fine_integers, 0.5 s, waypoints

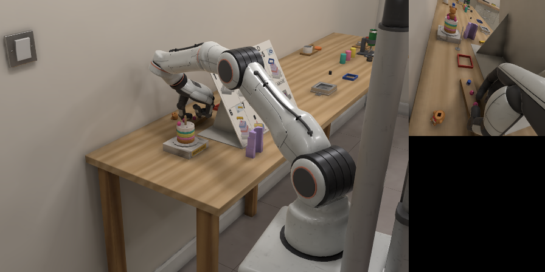R 669 -476 20, 16 -14 -98, -64 -76 0, 6, tips 24 47 155, 25 87 157, 9 62 106, -14 57 94, -30 55 85. Base. Camera -162 971 744, 43 -79 -43, -88 -48 0
66922,-47618,1979,28642,-10447,3083,628,2429,4685,15495,2515,8697,15698,916,6191,10560,-1424,5674,9360,-3013,5524,8473,0,0,0

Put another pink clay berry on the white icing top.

66934,-47554,1884,28643,-10440,3097,0,2429,5185,15495,2515,8097,15698,912,6200,10560,-1429,5672,9346,-3042,5509,8513,2,5,1
